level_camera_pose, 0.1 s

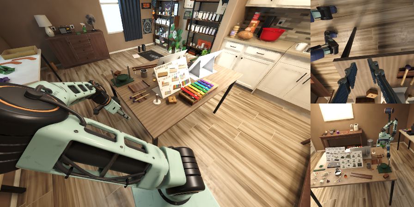R -195 548 423, 35 92 18, -68 12 72, 34. Base. Camera 1493, 0 71 70, 100 0 0
R451637356535592518432512572034 B500500500

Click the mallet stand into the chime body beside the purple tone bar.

B508533527
